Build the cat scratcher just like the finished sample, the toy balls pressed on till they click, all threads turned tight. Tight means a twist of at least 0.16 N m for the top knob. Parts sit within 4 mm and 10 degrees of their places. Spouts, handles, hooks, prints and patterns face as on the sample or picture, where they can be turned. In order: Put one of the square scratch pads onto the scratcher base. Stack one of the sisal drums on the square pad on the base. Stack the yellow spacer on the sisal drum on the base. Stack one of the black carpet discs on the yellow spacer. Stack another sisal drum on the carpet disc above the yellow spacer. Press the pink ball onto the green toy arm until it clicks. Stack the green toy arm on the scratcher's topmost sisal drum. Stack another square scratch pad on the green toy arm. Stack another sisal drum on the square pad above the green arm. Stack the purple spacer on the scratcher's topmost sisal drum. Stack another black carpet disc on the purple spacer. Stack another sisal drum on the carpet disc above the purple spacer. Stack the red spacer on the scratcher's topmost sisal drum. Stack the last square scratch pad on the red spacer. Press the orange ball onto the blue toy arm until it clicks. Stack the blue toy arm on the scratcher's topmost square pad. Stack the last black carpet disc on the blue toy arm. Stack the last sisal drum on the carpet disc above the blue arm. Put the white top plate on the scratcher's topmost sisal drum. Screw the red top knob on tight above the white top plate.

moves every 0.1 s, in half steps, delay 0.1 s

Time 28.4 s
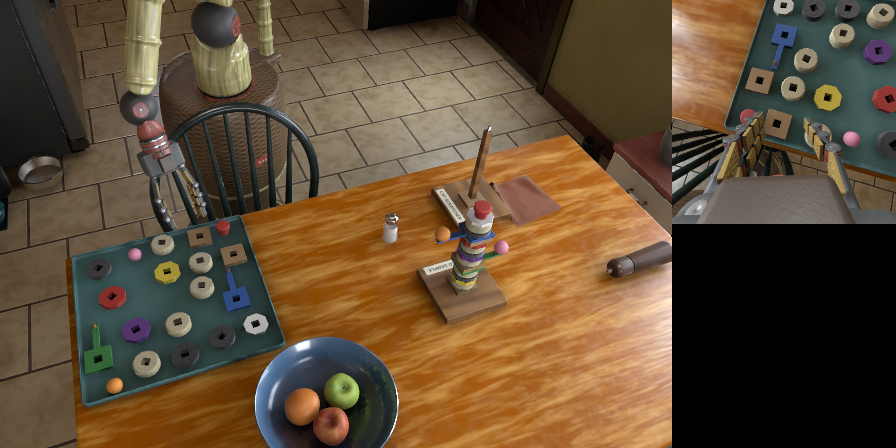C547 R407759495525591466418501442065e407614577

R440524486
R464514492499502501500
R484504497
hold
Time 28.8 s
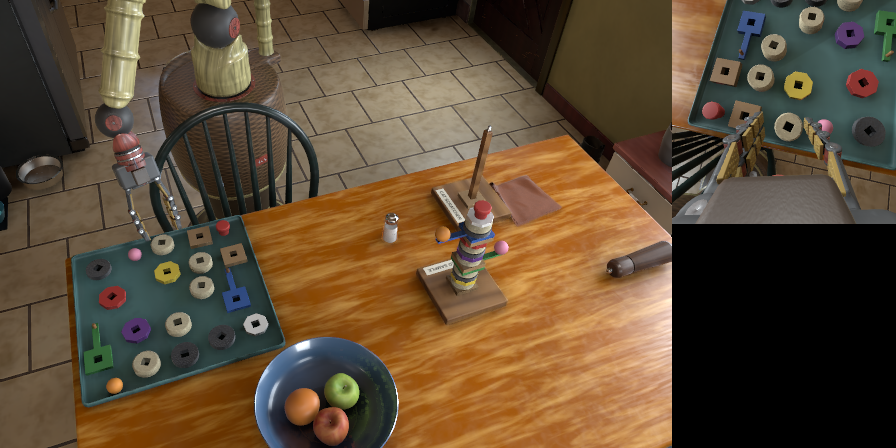C547 R395764492524591465417501445065e403618574

hold
hold
hold
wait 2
R503498503
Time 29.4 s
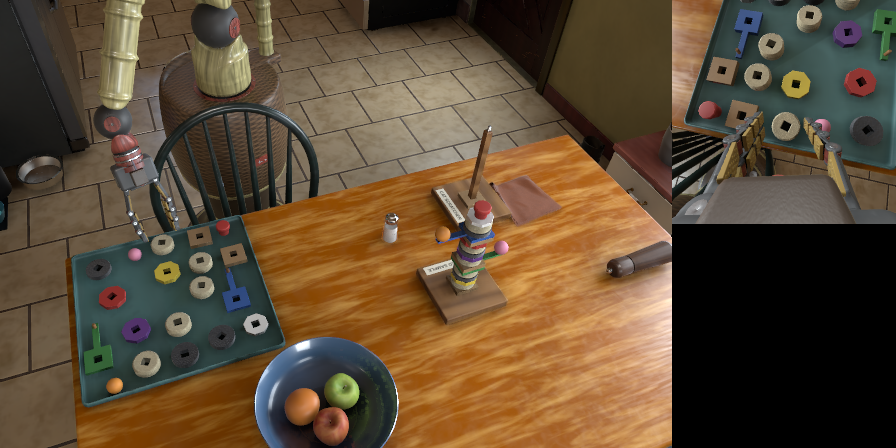C547 R395764492523591465417500445065e403618574

hold
hold
hold
R497506500
R496518499500498500500
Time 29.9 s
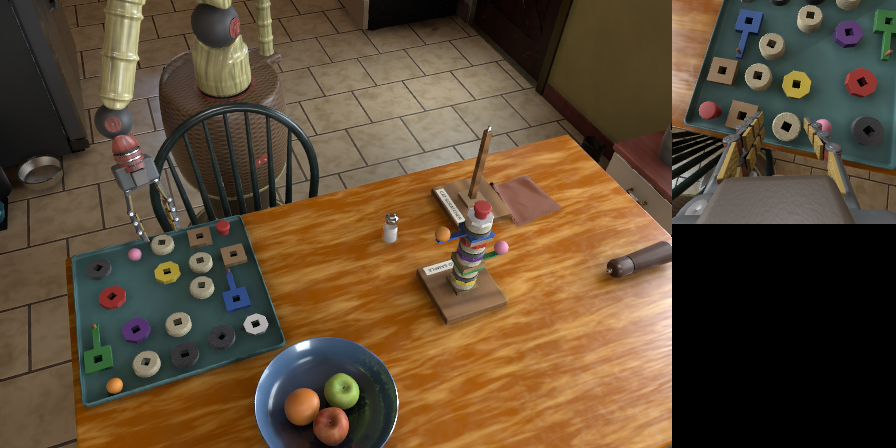C547 R395764492523591465417500445065e403618574

R496528499
R499532499499500501460
R500530503499500501460
R500522503499500499460
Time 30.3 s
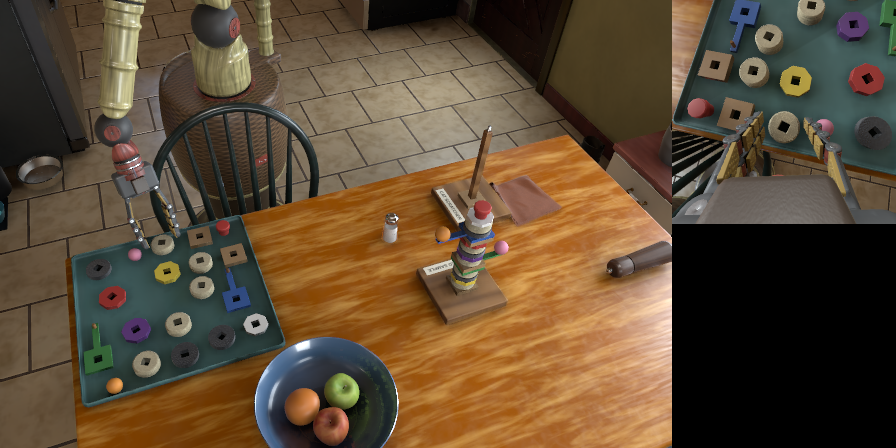C547 R395772491524591465417500444065e401623570

R500510503
R499500501499500501460
R500496503499500501460
R500496503500500500490
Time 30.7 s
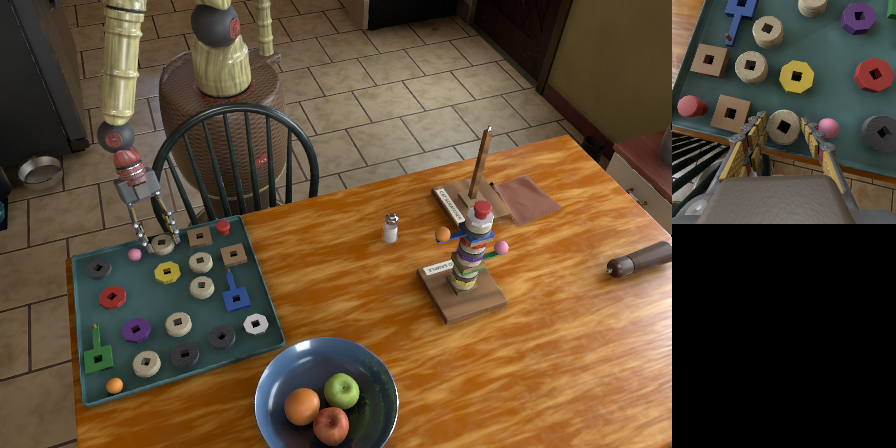C547 R394774491524591465417500444055e401625570

R500496503500500500490
R500496503500500500490
hold
hold
